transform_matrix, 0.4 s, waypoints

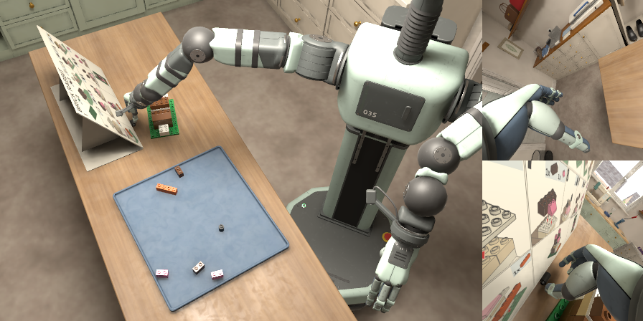R 183 -773 49, 12 -9 -99, -61 -79 0, 24, tips 13 14 105, 13 65 105, 6 36 63, -8 34 56. L 571 91 390, 0 0 -100, -100 0 0, 81, tips 13 10 103, 18 -89 104, 3 -89 105, -11 -90 102. Base. Camera 996 -12 1280, -53 -23 -82, -41 91 0
right matrix: 0.786 -0.607 0.117 0.183 -0.601 -0.795 -0.086 -0.773 0.145 -0.003 -0.989 0.049; gripper: 0.024; thumb: 0.013 0.014 0.105; index: 0.013 0.065 0.105; middle: 0.006 0.036 0.063; ring: -0.008 0.034 0.056
left matrix: 0.001 -1.000 -0.003 0.571 -1.000 -0.001 0.000 0.091 0.000 0.003 -1.000 0.390; gripper: 0.081; thumb: 0.013 0.010 0.103; index: 0.018 -0.089 0.104; middle: 0.003 -0.089 0.105; ring: -0.011 -0.090 0.102
base: 0.000 0.000 0.000

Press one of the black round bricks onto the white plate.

right matrix: 0.787 -0.606 0.111 0.187 -0.599 -0.795 -0.096 -0.775 0.147 0.009 -0.989 0.016; thumb: 0.013 0.013 0.105; middle: 0.005 0.036 0.062; ring: -0.009 0.034 0.055
